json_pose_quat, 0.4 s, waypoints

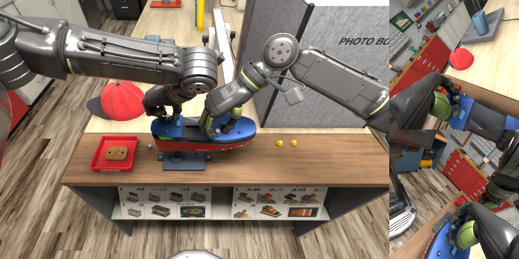R 415 -64 1005, -1 3 -100, -24 97 3, 22, tips 16 28 124, 23 66 126, 6 66 125, -10 41 65, -21 39 60. L 467 74 1005, 1 3 -100, -58 -81 -3, 24, tips 14 -28 124, 24 -66 126, 6 -66 126, -10 -40 66, -22 -39 59. Base. Head 0 50. Camera 99 -1 1388, 64 0 -77, 0 -100 0
{"right": {"position": [0.415, -0.064, 1.005], "rotation": [0.004, 0.123, -0.992, -0.015], "gripper": 0.022, "thumb": [0.016, 0.028, 0.124], "index": [0.023, 0.066, 0.126], "middle": [0.006, 0.066, 0.125], "ring": [-0.010, 0.041, 0.065], "little": [-0.021, 0.039, 0.060]}, "left": {"position": [0.467, 0.074, 1.005], "rotation": [0.015, -0.952, 0.305, 0.000], "gripper": 0.024, "thumb": [0.014, -0.028, 0.124], "index": [0.024, -0.066, 0.126], "middle": [0.006, -0.066, 0.126], "ring": [-0.010, -0.040, 0.066], "little": [-0.022, -0.039, 0.059]}, "base": [0.000, 0.000, 0.000], "head": [-0.001, 0.872]}

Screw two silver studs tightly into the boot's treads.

{"right": {"position": [0.416, -0.064, 1.002], "rotation": [0.007, 0.258, -0.966, -0.020], "gripper": 0.024, "thumb": [0.015, 0.027, 0.125]}, "left": {"position": [0.467, 0.074, 1.003], "rotation": [0.019, -0.984, 0.175, 0.001], "gripper": 0.023, "thumb": [0.016, -0.027, 0.125], "little": [-0.021, -0.039, 0.059]}}
